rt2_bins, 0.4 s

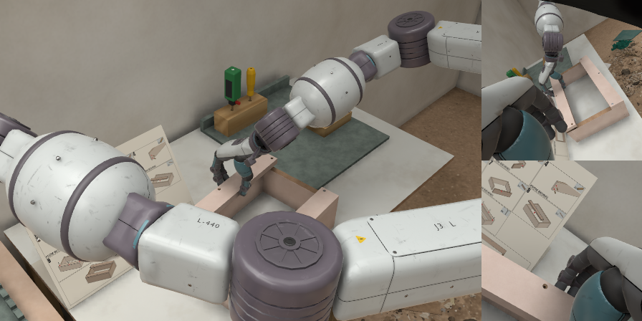R 755 19 134, 1 2 -100, 99 -14 0, 47, tips 21 23 153, 33 90 155, 9 90 154. L 749 475 406, 0 0 -100, 8 100 0, 51, tips 21 -22 153, 30 -93 155, 6 -93 155. Base. Camera 189 902 1078, 40 -66 -63, -85 -52 0

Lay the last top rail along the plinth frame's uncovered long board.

0 128 129 117 129 128 129 185 127 120 131 128 131 130 128 131 130 128 128 128 128 128 128 146 128 128 128 128 128 128 128 128 128 128 128 128
